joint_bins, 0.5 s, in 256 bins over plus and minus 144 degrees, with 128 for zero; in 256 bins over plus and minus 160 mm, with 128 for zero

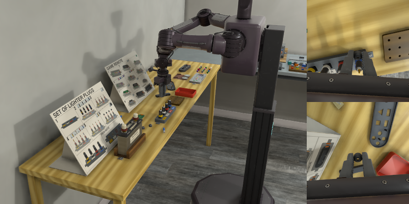R joints 97 31 -125 68 -63 17 4, 586 -265 907, 0 -1 -100, -81 -58 0, 17. L joints 93 10 -115 83 -66 5 146, 483 22 892, 0 0 -100, -31 -95 0, 17. Torso joints 783. Base. Camera -166 1801 1661, 34 -85 -40, -93 -37 1

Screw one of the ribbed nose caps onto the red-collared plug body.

128 128 128 128 128 128 128 30 128 128 128 128 128 128 128 29 128 123 139 128
